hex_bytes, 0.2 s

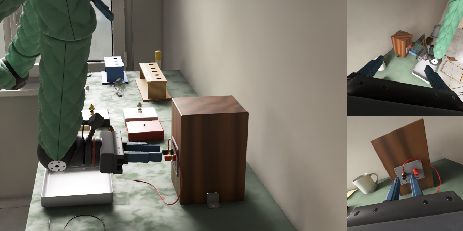R -38 447 1110, 98 8 15, 14 11 -98, 26. L -210 202 1372, 61 46 -64, -78 21 -59, 110. Base. Camera 537, 0 31 95, 100 0 0

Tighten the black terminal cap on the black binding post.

7F87F77F67F383B2E1C2E7FA8017F0800800800000800800800
